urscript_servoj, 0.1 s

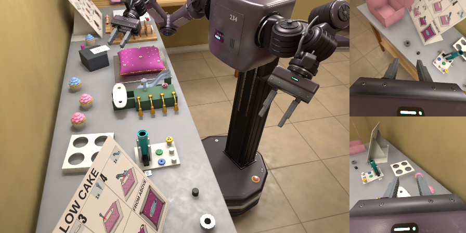R joints 12 50 18 131 -69 -11 -102, 509 -204 268, 74 56 -37, 62 -78 7, 42. L joints 81 130 -44 144 -71 12 -40, 340 433 283, 66 14 -74, 35 -93 14, 42. Torso joints 706. Base. Camera 816 735 740, -39 -64 -66, -85 52 -1
servoj([0.2105, 0.8666, 0.3175, 2.2877, -1.2101, -0.1858, -1.7887]) # right
rq_move(157) # right
servoj([1.4142, 2.2676, -0.7608, 2.5069, -1.2371, 0.2162, -0.6959]) # left
rq_move(157) # left
set_torso([0.706])
set_base([0.000, 0.000, 0.0000])

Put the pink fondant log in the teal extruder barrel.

servoj([0.3802, 1.0751, 0.1011, 2.2101, -1.2153, -0.3352, -1.4765]) # right
servoj([1.4980, 2.1146, -0.8729, 2.5128, -1.3268, 0.0705, -0.6732]) # left
set_torso([0.704])
set_base([0.000, 0.000, -0.0001])
